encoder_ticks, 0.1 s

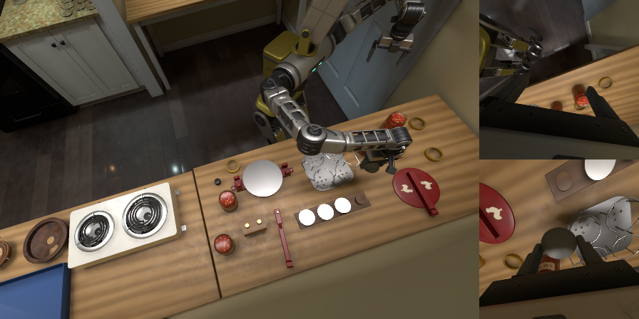R joints 102 28 -103 77 102 -85 -91, 525 -147 138, 0 0 -100, -66 -75 0, 66. L joints 141 63 -109 126 123 -100 -4, 300 240 276, 0 0 -100, 91 41 0, 110. Torso joints 400. Base. Camera 450 -752 1030, -36 27 -89, 73 68 -9
3211,2367,872,2930,3206,1080,1012,66,3648,2767,812,3477,3453,915,2001,110,400,0,0,2048

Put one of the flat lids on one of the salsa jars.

3246,2324,894,2976,3237,1060,919,61,3648,2767,812,3477,3453,915,2001,110,400,0,0,2048
